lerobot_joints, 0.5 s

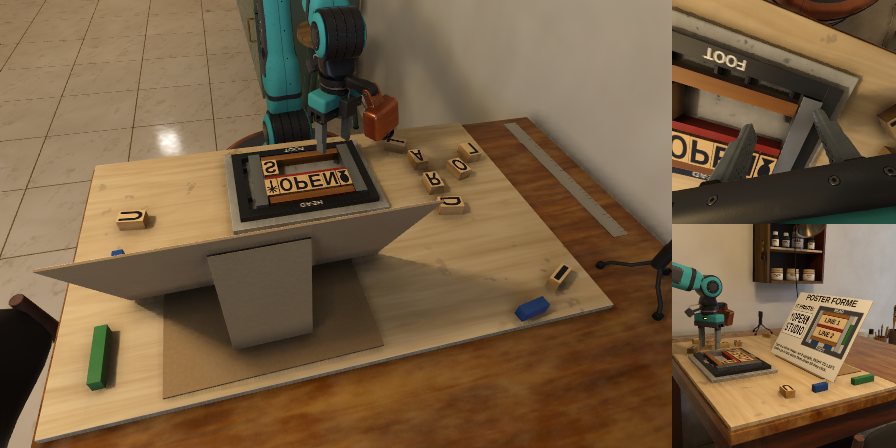R joints -23 -15 123 -1 72 -26, 456 168 78, 1 -1 -100, -76 64 -1, 64. Camera 1215 202 593, -70 -2 -71, -6 100 3
{"j1.pos": -23.3, "j2.pos": -14.9, "j3.pos": 122.5, "j4.pos": -0.5, "j5.pos": 72.1, "j6.pos": -26.4, "grip.pos": 58}

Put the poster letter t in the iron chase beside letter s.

{"j1.pos": -40.4, "j2.pos": -14.0, "j3.pos": 121.9, "j4.pos": 0.0, "j5.pos": 71.8, "j6.pos": 42.2, "grip.pos": 58}
